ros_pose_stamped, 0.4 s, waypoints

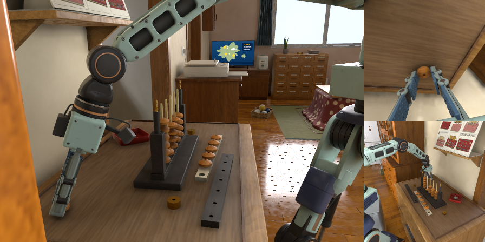R 771 -224 35, 38 -10 -92, 26 97 0, 33. Base. Camera 846 346 339, -51 -81 -27, -84 54 -2
pose: {position: {x: 0.7711, y: -0.2236, z: 0.0352}, orientation: {x: 0.128, y: 0.972, z: -0.025, w: 0.196}}
gripper: {position: 0.0326}
base: {forward: 0.0000, left: 0.0000, turn_left: 0.000}

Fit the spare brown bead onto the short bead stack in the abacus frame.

pose: {position: {x: 0.7310, y: -0.2320, z: 0.1252}, orientation: {x: 0.005, y: 0.984, z: -0.005, w: 0.178}}
gripper: {position: 0.0258}
base: {forward: -0.0001, left: -0.0001, turn_left: 0.000}
